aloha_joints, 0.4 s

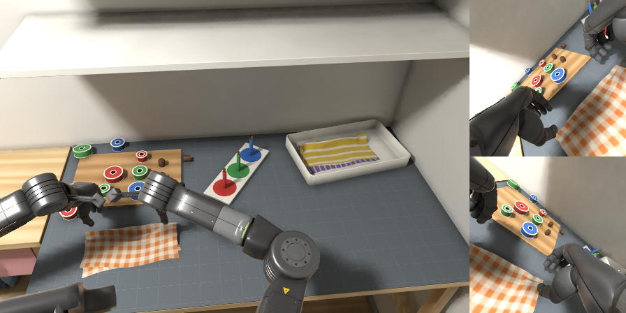R joints 117 22 -83 90 -116 83 -117, 640 -37 67, 1 0 -100, 100 8 1, 36, tips 15 21 124, 21 72 126, 4 72 126, -12 73 122, -27 75 110. L joints 114 40 -78 100 67 -82 53, 626 148 67, 1 0 -100, -99 10 -1, 29, tips 15 -25 124, 21 -69 125, 4 -69 126, -12 -70 122, -28 -72 109. Torso joints 99. Base. Camera -17 -221 855, 74 0 -67, 1 -100 1
[1.991, 0.700, -1.368, 1.742, 1.166, -1.431, 0.933, 0.31, 0.015, -0.025, 0.124, 0.021, -0.069, 0.125, 0.004, -0.069, 0.126, -0.012, -0.070, 0.122, -0.028, -0.072, 0.109, 2.042, 0.392, -1.446, 1.566, -2.017, 1.452, -2.042, 0.37, 0.015, 0.021, 0.124, 0.021, 0.072, 0.126, 0.004, 0.072, 0.126, -0.012, 0.073, 0.122, -0.027, 0.075, 0.110, 0.099, 0.000, 0.000, 0.000]

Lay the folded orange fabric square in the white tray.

[1.926, 0.719, -1.418, 1.775, 1.103, -1.360, 0.974, 0.31, 0.015, -0.024, 0.124, 0.021, -0.070, 0.125, 0.004, -0.069, 0.125, -0.012, -0.071, 0.122, -0.028, -0.073, 0.109, 1.974, 0.403, -1.487, 1.598, -2.077, 1.405, -2.002, 0.37, 0.015, 0.021, 0.124, 0.021, 0.071, 0.126, 0.004, 0.073, 0.126, -0.012, 0.073, 0.122, -0.027, 0.075, 0.110, 0.098, 0.000, 0.000, 0.000]
